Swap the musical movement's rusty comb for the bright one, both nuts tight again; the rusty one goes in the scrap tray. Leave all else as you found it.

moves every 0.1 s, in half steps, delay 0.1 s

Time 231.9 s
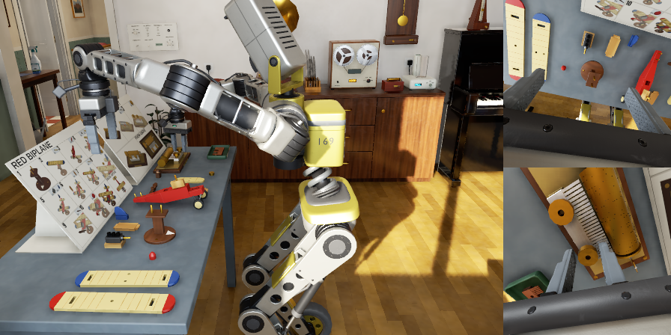C521 R418638662500600500402500519033e489571670 L404576497500600500502500600110e465534460

R500500500500380500500
R500502500500380500500
R500500500500382500500
R500500500500382500500
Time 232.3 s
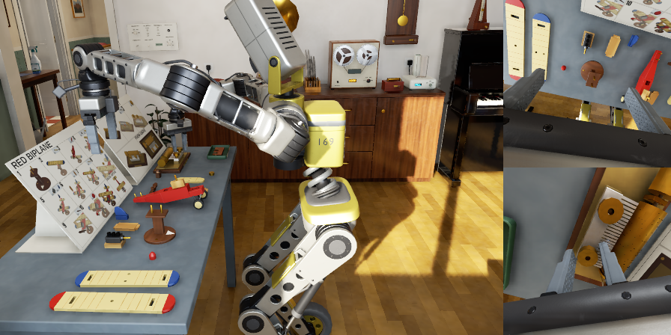C521 R418638662500600500416500445033e489571670 L404576497500600500502500600110e465534460

R500500500500388500479
R501500502500430500500e502492499
R500500500500474500500
hold
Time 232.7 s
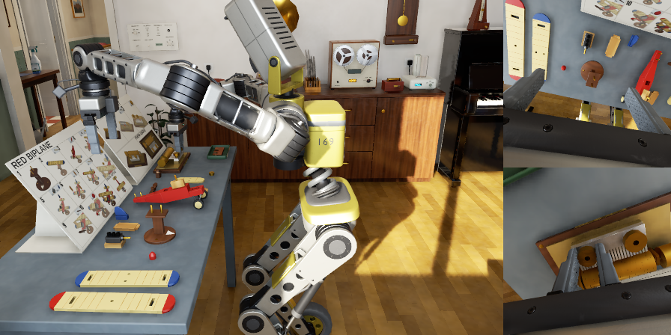C521 R418638662500600500485500401023e489571670 L404576497500600500502500600110e465535460

hold
hold
R500500500500548500500
R500500500500594500500
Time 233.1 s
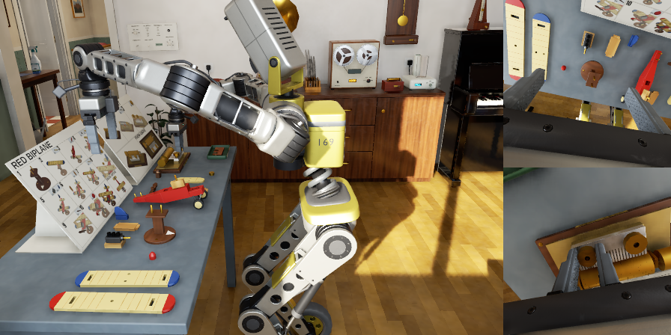C521 R418638662500600500483500401023e489571670 L404576497500600500502500600110e465535461

R500500500500612500500
R500500500500612500500
R500500500500614500500
R500500500500614500500
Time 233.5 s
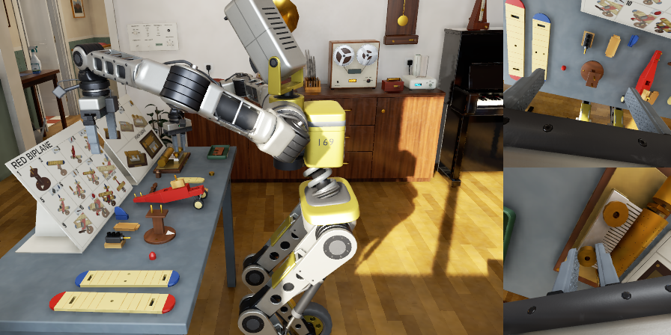C521 R418638662500600500423500436023e489571670 L404576497500600500502500600110e465535461

R501500502500614500500
R501500502500614500500e500496500
R501500502500614500500
R501500502500614500500
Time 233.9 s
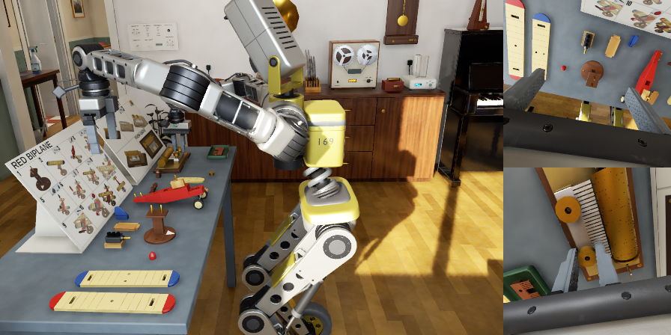C521 R417638662500600500403500525023e488571670 L404576497500600500503500600110e465534460

R503500501500614500500
R503500501500614500500e504492500
R503500501500614500500
R504500500500614500500
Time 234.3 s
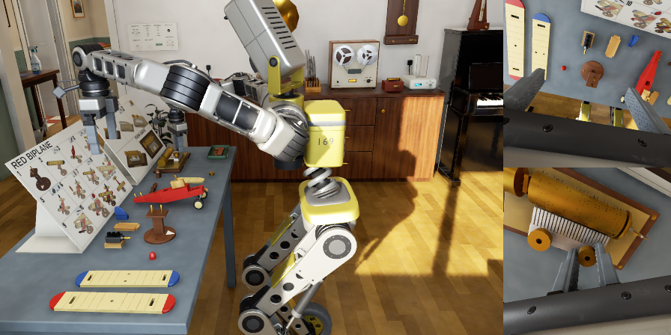C521 R417638662499600500455500589023e488571670 L404576497500600500502500600110e465534460

R504500500500614500500
R504500500499614498500
R504500500497614499500
R503500498497614499500e503496501
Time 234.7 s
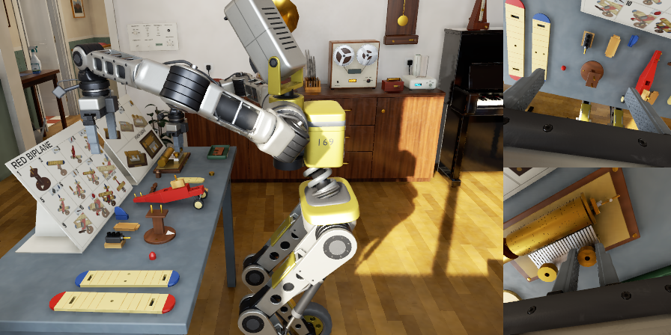C521 R417638662499600501536500593023e488571670 L404576497500600500502500600110e465535461

R503500498497614499500
R503500498499614498500
R503500498499612498500
R503500498498614501500e500492500
